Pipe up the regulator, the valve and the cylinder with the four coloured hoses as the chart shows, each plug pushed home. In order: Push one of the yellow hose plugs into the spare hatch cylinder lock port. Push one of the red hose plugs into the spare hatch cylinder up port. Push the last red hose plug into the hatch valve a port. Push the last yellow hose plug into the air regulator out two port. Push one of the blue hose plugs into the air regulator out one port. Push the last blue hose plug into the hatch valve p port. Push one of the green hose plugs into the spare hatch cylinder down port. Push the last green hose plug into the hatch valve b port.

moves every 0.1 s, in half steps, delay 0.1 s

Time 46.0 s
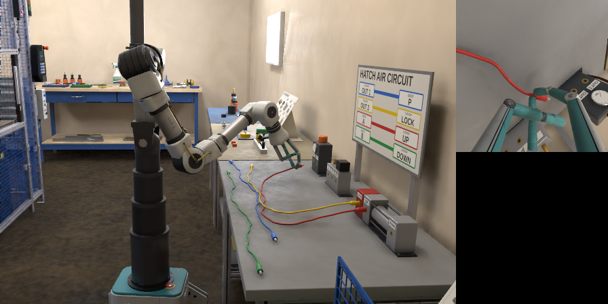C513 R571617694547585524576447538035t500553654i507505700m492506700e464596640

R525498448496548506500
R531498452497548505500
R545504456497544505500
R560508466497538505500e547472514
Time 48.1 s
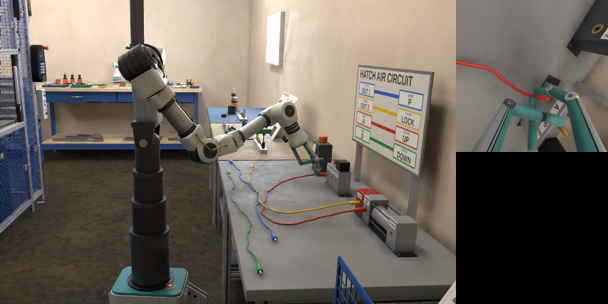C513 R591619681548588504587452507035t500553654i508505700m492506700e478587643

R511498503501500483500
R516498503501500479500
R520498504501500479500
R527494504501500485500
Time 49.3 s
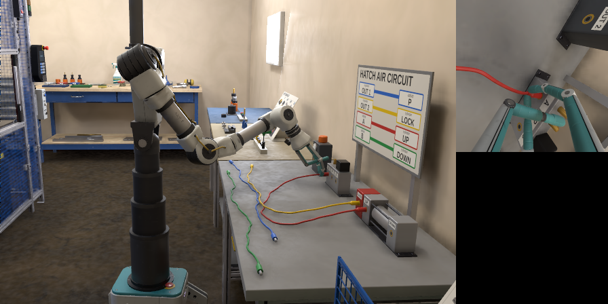C513 R597619681559580504580441506034t500553654i507497698m491497698e475589641

R481502500
hold
hold
hold
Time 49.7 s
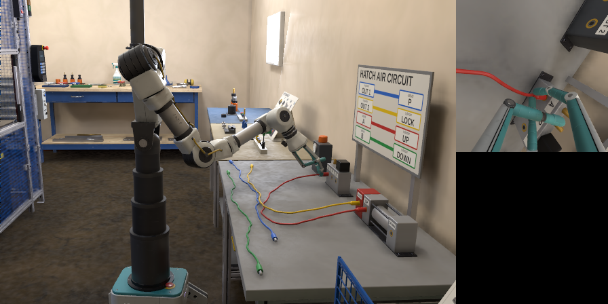C513 R594620681560580505580440506035t500553654i507505700m492506700e473591641

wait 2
Ri513507500m487507500
Ri511506498m489506498
hold
Ri509504500m491504500
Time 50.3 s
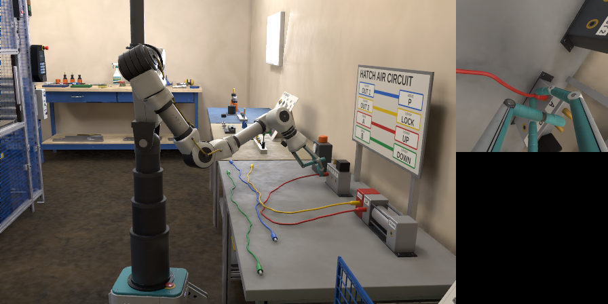C513 R594619681560580504580440506049t500553654i516511699m483511699e473591641

Ri503501501m497501501
Ri501500501m500499501
hold
Ri499499500
hold
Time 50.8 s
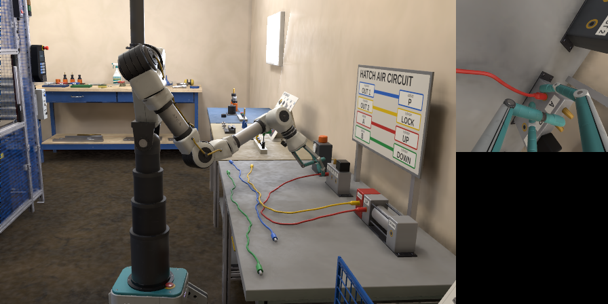C513 R594620681560580504580440506053t500553654i520512700m480511700e473591641

hold
R484476501
R468456504500496500500
R442442517500486500500
R422444532499474498500
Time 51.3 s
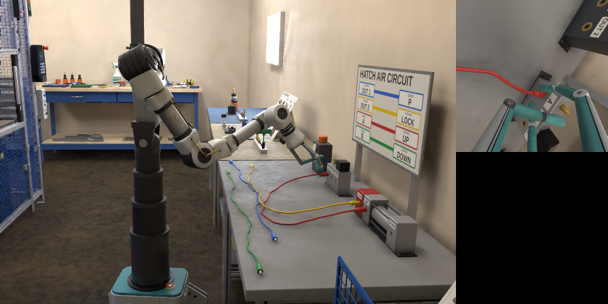C513 R590614682560580506579440508053t500553654i520512700m480511700e471592641

R416458546499464498500e467522477
R419474554499456498500e467522471
R425490556499452498500
R429500561501450497500
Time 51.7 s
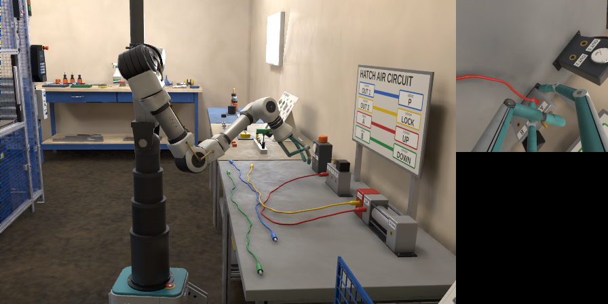C513 R577609691558579519575439525053t500553654i520512700m480511700e466596637

R432502562501450497500
R432504564504450499500
R434506561502450499500
R436506561504450499500
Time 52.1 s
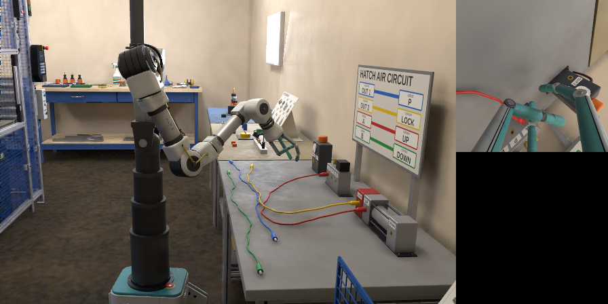C513 R566610702552578536564437545053t500553654i520512700m480511700e462598632

R436506563502450499500
R437506565504450499500
R437506565504450499500
R437506566504450499500
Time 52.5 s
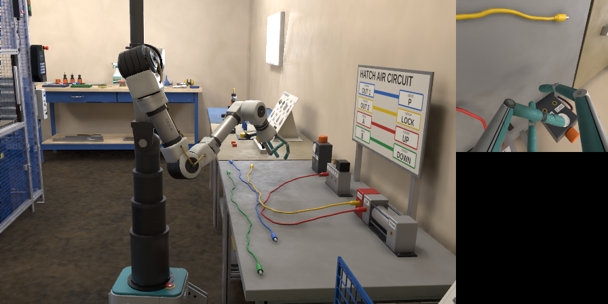C513 R555611713540577550548436560053t500553654i520512700m480511700e461598629

R437508565504450499500
R437512566504450499500
R439516566504450499500
R439518564502450499500
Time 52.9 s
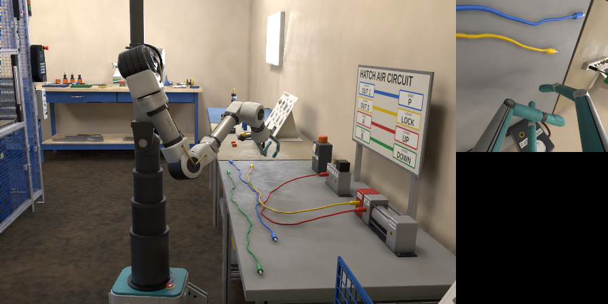C513 R544613725525576560529434570053t500553654i520512700m480511700e463598627

R439526564502452499500
R440532561503456501500
R444536556503468501500
R453532544503480501500
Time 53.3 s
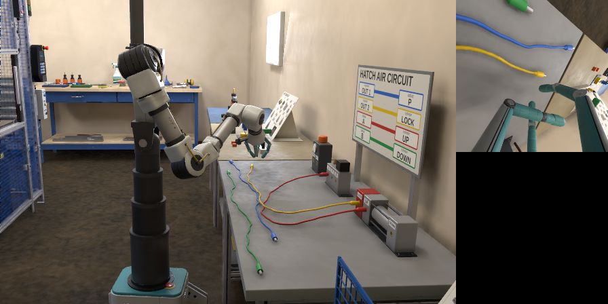C513 R533618735509575566511434574053t500553654i519512700m480511700e465597627

R467524529502490499500
R482512516
hold
hold
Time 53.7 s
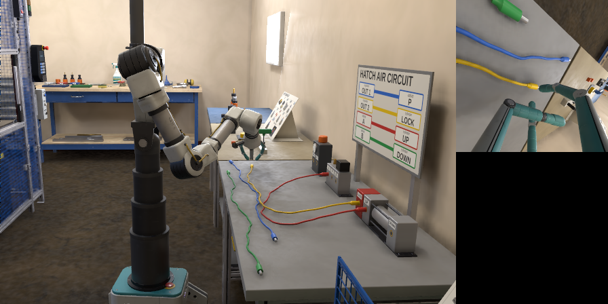C513 R529621739507574567507433574053t500553654i520512700m480511700e464597628

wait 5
R499500503
hold
hold
hold
R497520509500498500500
R496540514
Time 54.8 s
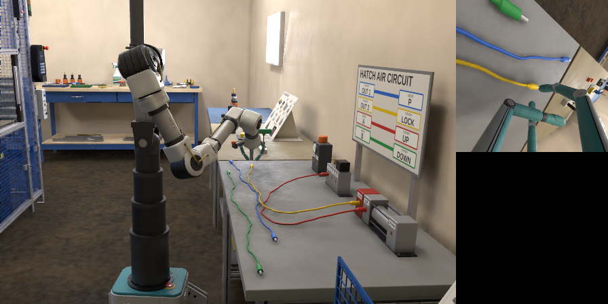C513 R529622739507574567507433574053t500553654i519512700m480511700e464597628

R497552516
R497548511
R497532505
hold
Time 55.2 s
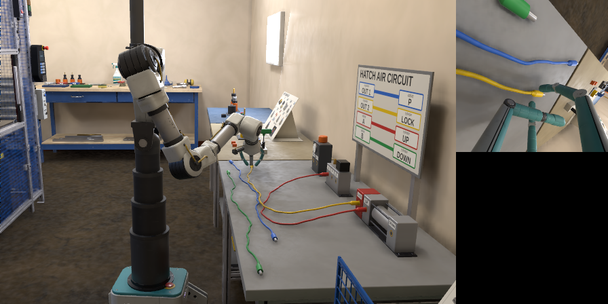C513 R529630741506574567507433574053t500553654i520512700m480511700e462598629

hold
hold
hold
Ri486491499m515492499
hold
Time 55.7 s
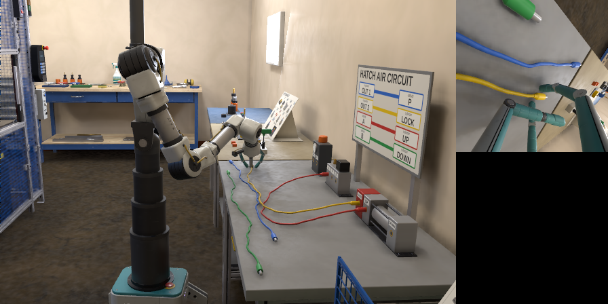C513 R529631741506574567507433574049t500553654i517510699m483510700e462598629

Ri486492498m514492498
Ri489494498m510493498
Ri483491495m515490495
Ri481490494m518489494
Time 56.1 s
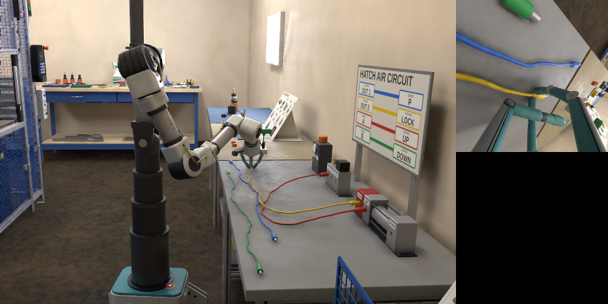C513 R529630741506574567507433574036t500553654i509504700m491504700e462598629

Ri478490491m521489491
Ri476491490m523490490
Ri475493490m524492490
Ri474495489m525494489
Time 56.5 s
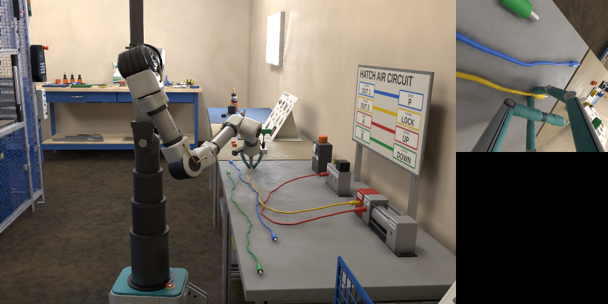C513 R529630741506574567507432573034t500553654i508502700m492502700e462598629

Ri473497489m526496489
Ri472498489m527497489
hold
hold
R508480499498502501500
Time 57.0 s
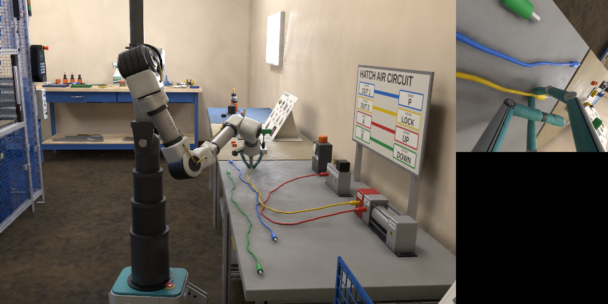C513 R529630741506574567507433574034t500553654i508504700m492504700e462598629

R518456496498506501500
R529436493496518499500e511494520
R534436487494532500500
R537448486492544501500
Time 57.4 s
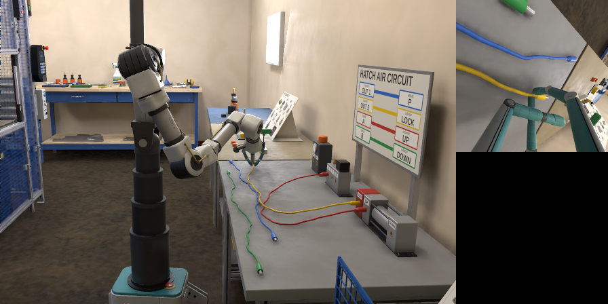C513 R532624740509575566511434574034t500553654i508503700m492503700e464597631

R543460484492548502500
R545474483492550502500
R549482482490550503500
R549490484490550503500
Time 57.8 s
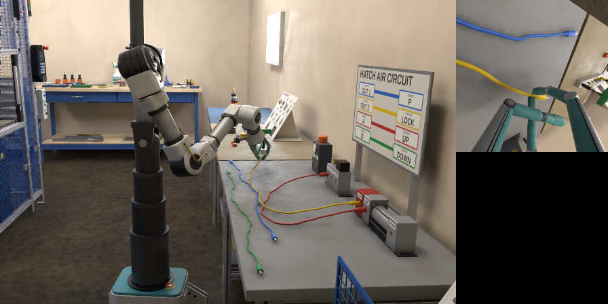C513 R541618736525578558532437571034t500553654i508503700m492503700e462597637

R551492483490550503500
R551496483493550504500
R551496483493552504500
R551498483493552504500e512484542
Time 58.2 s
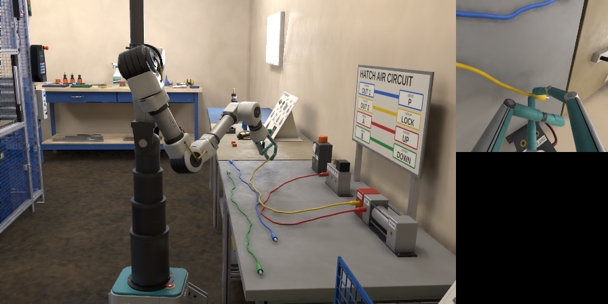C513 R550617732537581545553441562034t500553654i507503700m492503700e462596644

R552496485493550504500e528478529
R555496487493550504500e542472520
R555498487496550506500e555468514
R555498488496550506500e556462518
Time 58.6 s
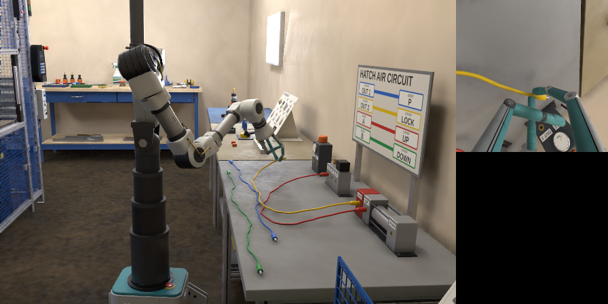C513 R560617728546584530570445546034t500553654i507503700m492504700e468592648

R558498490496550506500e564456515
R559500494496550506500e570448515
R561502495496550508500e576440515
R568506497498546507500e578432515
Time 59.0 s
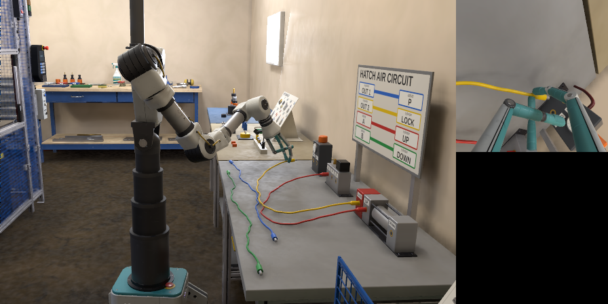C513 R570617725549586514582449525034t500553654i507503700m492504700e479584651

R573506499499538504500e577426517
R570508501501526502500e560436516
R558508502
R534506502
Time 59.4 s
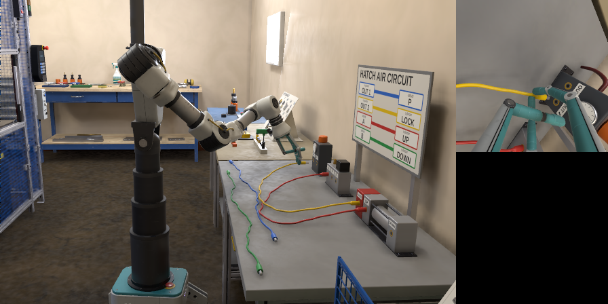C513 R582619724548588503587452508034t500553654i507503700m492504700e490573654

hold
hold
hold
R498498501
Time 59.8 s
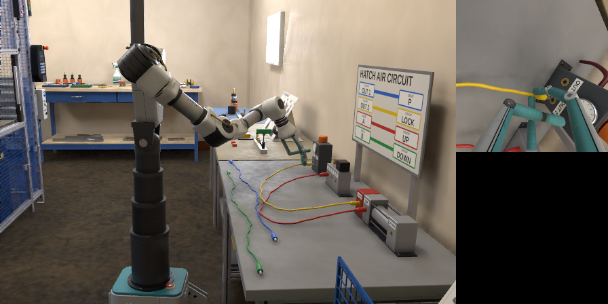C513 R585620724548587504587451507034t500553654i507503700m492504700e491572654

hold
R500496500
R501490502
R503488501
R505490503e513486500
R507494502e518484496
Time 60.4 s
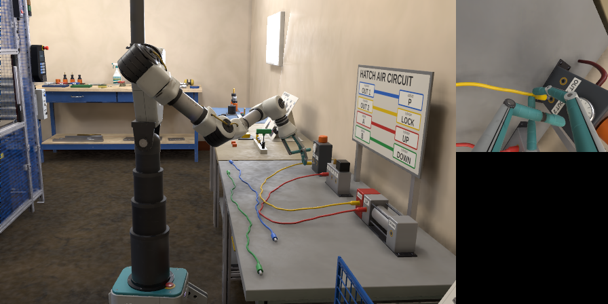C513 R586619725548587504587452507034t500553654i507503700m492504700e491571654

R509498501e521482493
R509498501501500502500e518482496
R509498501
R509498501500500500500
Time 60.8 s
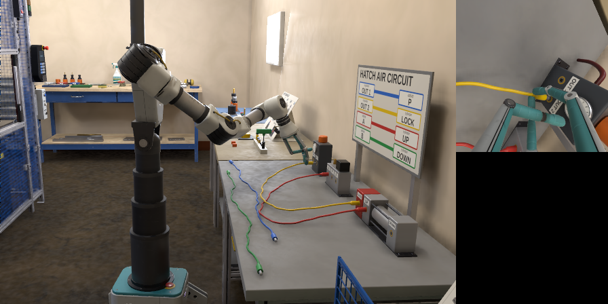C513 R587619725548588504588452507034t500553654i507503700m492504700e494568653

R510498505500500494500
R513498506500500487500
R512498505501500479500
R516498503503500478500
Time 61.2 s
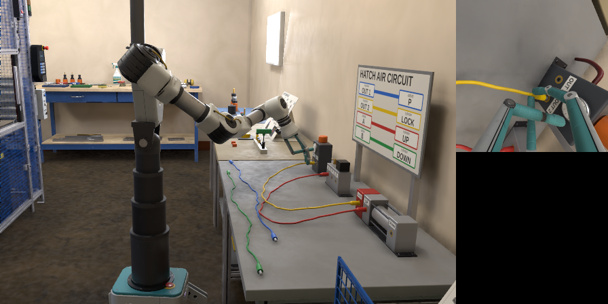C513 R589619725552585504585448507033t500553654i507501700m492501700e494569653

R521496501502500480500
R528494503
R537490503
R537488505501500496500
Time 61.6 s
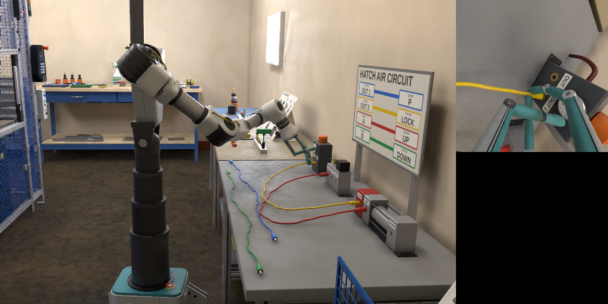C513 R593618726558581504581441506035t500553654i507495698m491495698e493570653

R532490502
R521494500t500503501i493512500m512513499
R504500499t500506500i492517499m514513498
R491502499t500509500i493517499m515512498
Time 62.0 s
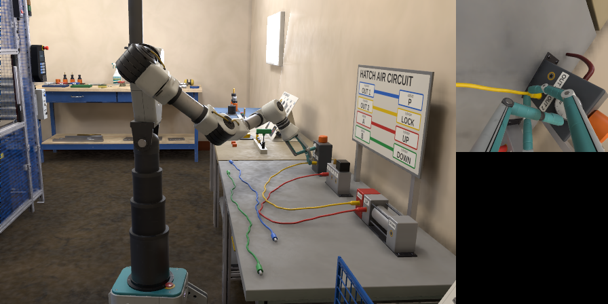C513 R593618726561579505579439506034t500552655i508497699m491495698e493570652

R484504497t500509498i490515497m517511497
R485500499i485512496m520509496
Rt500499498i479509495m523507494
hold
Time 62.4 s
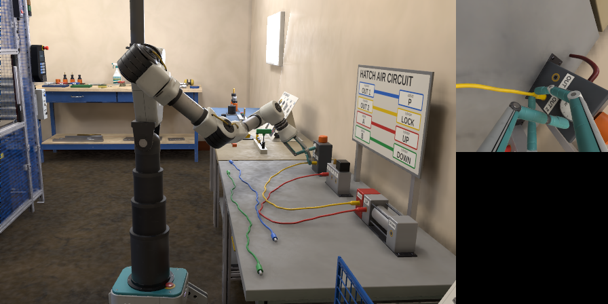C513 R591619725560580504580440506042t500560653i511508700m493505700e492572651

hold
R499494503
hold
Rt500496501i507504500m489506500
Ri512506500m488506499
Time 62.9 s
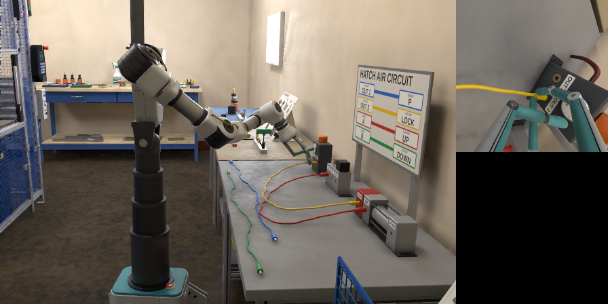C513 R590619725559580504580441506041t500557653i510509700m493507700e491572651

Ri513507499m489505498
Rt500499501i510504500m490505500
R498498501i501499500m497501501
Ri497496500m499499501
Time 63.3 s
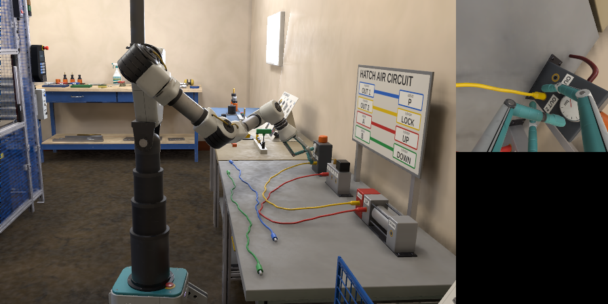C513 R591619725560580504580440506058t500553654i523515700m479514699e491572651

Rm502497500
hold
Ri499499500
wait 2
R484478501
R466460500500496500500e503506482
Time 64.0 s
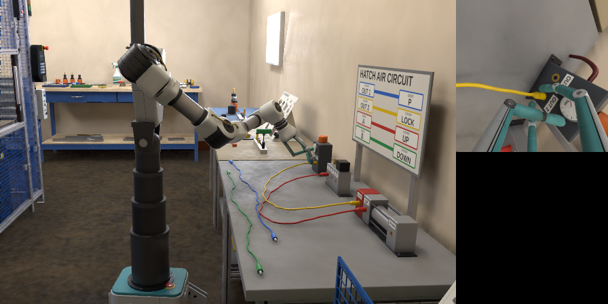C513 R591619725560580504580440506053t500553654i519512700m481511699e491572651

R441446505499486498500e497518465
R423450508499474498500e493528452
R418462512499464498500e488532445
R423476514499458498500
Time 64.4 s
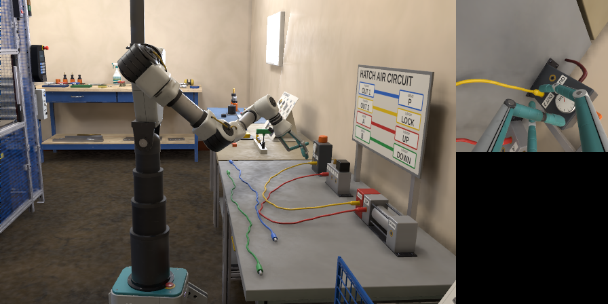C513 R581611727560580510578439513053t500553654i519512700m481511699e490577644

R428488517499454498500
R431496520502452499500
R431498520502452499500
R433502520502452499500
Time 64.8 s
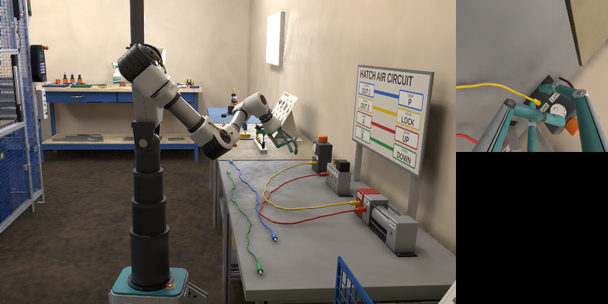C513 R569609731556579525572438532053t500553654i519512700m481511699e488581635

R433504522501452497500
R436504523502452499500
R436504523502452499500e504498453
R438504522502452499500e509494455
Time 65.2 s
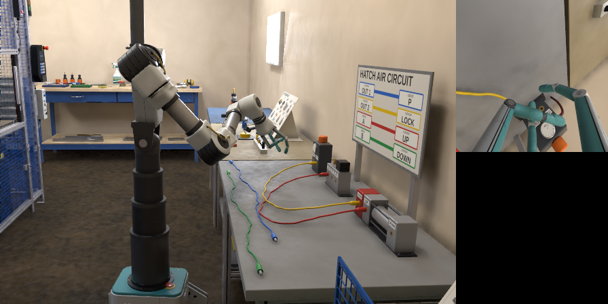C513 R558610735548578540560437550053t500553654i519512700m481511699e487582627

R437504525502452499500
R437504525502452499500
R439504526502452499500
R439504526502452499500
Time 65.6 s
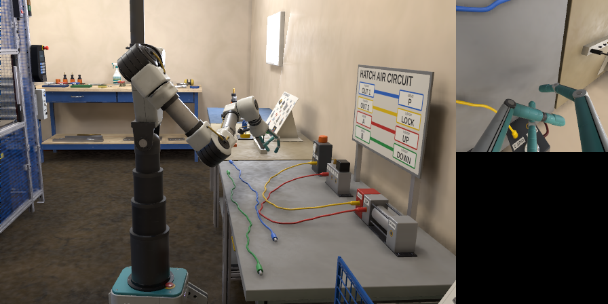C513 R547611740536577552544436564053t500553654i519511700m481511699e488581620

R439504526502452499500
R439504526503452501500
R440504528503452501500
R440506530503452501500
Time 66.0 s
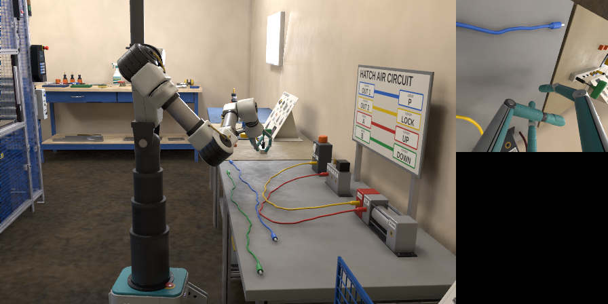C513 R536612744521576561524436572053t500553654i519511700m481511699e491579617

R440506530503452501500
R440506530504452501500
R440506530504452501500
R440508530502452499500
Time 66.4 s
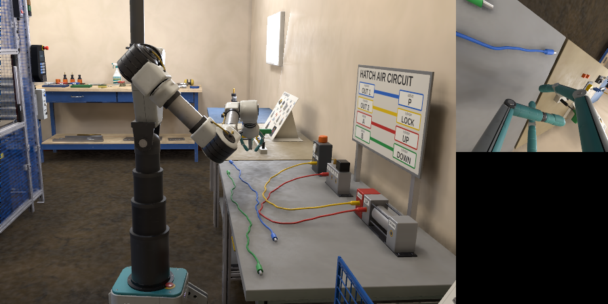C513 R525613750503575566504434575053t500553654i519512700m481511699e494576617

R438510530502454499500
R435512534503456501500
R436512531503466501500
R442512527501478502500
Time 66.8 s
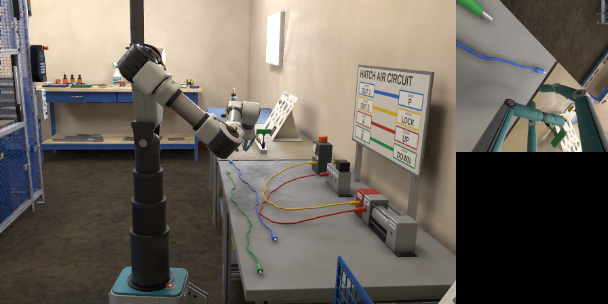C513 R514615755486574565485433573053t500553654i519511700m481511699e497573621

R459510517
R476504510
hold
hold
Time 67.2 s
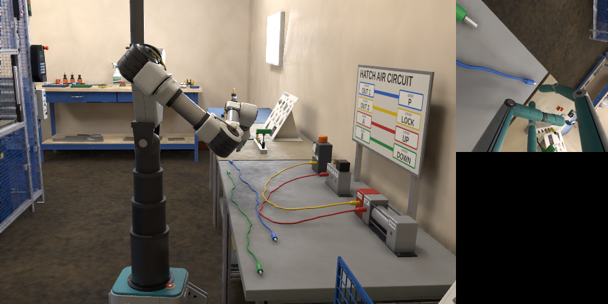C513 R508616757482574564480433572053t500553654i519512700m481511699e496573623

hold
R496520506
R495540510
R492560515500498500500
